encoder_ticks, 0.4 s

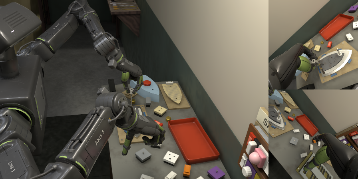R joints 123 69 -100 126 88 -71 41, 416 -226 156, 1 -1 -100, 94 34 0, 96, tips 15 -12 123, 23 106 124, 6 106 125, -10 40 66, -21 39 60. L joints 124 41 -107 124 78 -76 85, 438 114 133, -1 0 -100, -100 0 1, 9, tips 15 -34 125, 24 -55 126, 7 -59 125, -10 -43 56, -22 -42 51. Torso joints 270. Base. Camera 271 -856 782, 15 82 -55, 99 -16 3
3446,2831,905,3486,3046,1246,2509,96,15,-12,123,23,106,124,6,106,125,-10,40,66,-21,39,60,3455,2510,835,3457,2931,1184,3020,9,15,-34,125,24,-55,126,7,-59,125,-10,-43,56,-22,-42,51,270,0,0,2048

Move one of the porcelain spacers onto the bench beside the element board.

3446,2831,905,3486,3046,1245,2509,96,15,-12,123,23,106,124,5,106,125,-10,40,67,-21,39,60,3462,2510,842,3451,2943,1179,3012,0,16,-46,121,22,-49,123,6,-53,122,-10,-43,56,-22,-42,51,269,0,0,2048
